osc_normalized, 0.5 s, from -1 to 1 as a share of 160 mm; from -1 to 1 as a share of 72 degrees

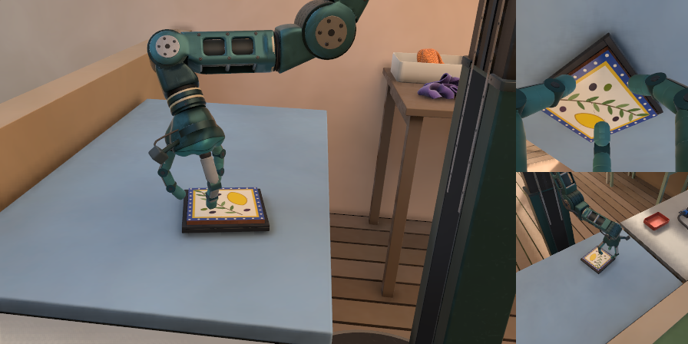R 405 120 71, -7 -16 -98, 58 -81 9, 59, tips 0 -38 152, 33 19 153, -33 19 153. Base. Camera 229 915 452, 9 -92 -39, -99 -11 3

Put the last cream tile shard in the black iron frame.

[-0.050, -0.282, 0.265, 0.044, -0.129, -0.143, -0.19, 0.000, -0.072, 0.000, 0.065, 0.039, 0.000, -0.064, 0.039, 0.000, 0.000, 0.000, 0.000]
